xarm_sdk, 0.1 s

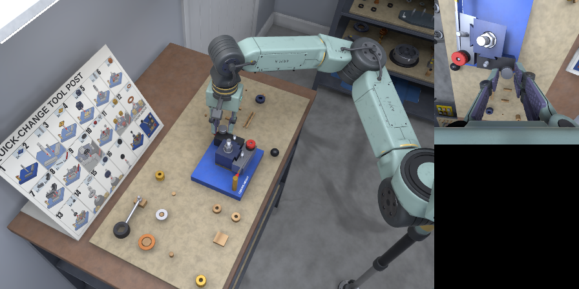R 714 -35 113, 0 0 -100, 97 23 0, 30. Base. Camera 421 551 906, 28 -53 -80, -87 -48 1
arm.set_servo_cartesian([714.5, -34.8, 112.6, 179.9, 0.2, 103.4])
arm.set_gripper_position(213)
base.move(0.0, 0.0, 0.0)

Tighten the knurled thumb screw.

arm.set_servo_cartesian([715.2, -34.6, 112.8, 179.9, 0.3, 130.7])
base.move(0.1, 0.0, 0.0)
